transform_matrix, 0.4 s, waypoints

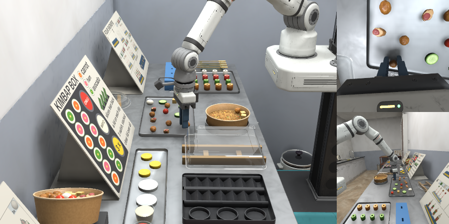R 532 432 24, 0 0 -100, 26 -97 0, 20. Base. Camera 558 1808 664, 2 -92 -40, -100 -2 0
matrix: 0.966 0.258 0.004 0.532 0.258 -0.966 0.005 0.432 0.005 -0.004 -1.000 0.024; gripper: 0.020
base: 0.000 0.000 0.000

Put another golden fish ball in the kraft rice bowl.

matrix: 0.958 0.287 0.005 0.519 0.287 -0.958 0.004 0.427 0.006 -0.003 -1.000 0.069; gripper: 0.017
